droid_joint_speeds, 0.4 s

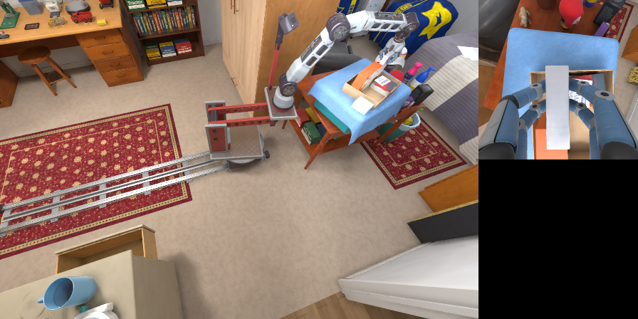R joints 4 20 72 13 73 48, 946 10 1108, 27 19 -94, 58 -81 0, 21, tips 18 -19 146, 18 18 146, -18 18 146, -18 -19 146. Torso joints 253. Base. Camera -145 -1131 1905, 6 49 -87, 100 -8 2

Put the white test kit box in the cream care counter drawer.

[0.00, 0.18, -0.94, -0.02, 0.74, 0.16, 0.95, 0.000, 0.000, 0.000, 0.000, 0.000, 0.000, 0.000, 0.000, 0.000, 0.000, 0.000, 0.000, 0.000, 0.000, 0.000, 0.000]
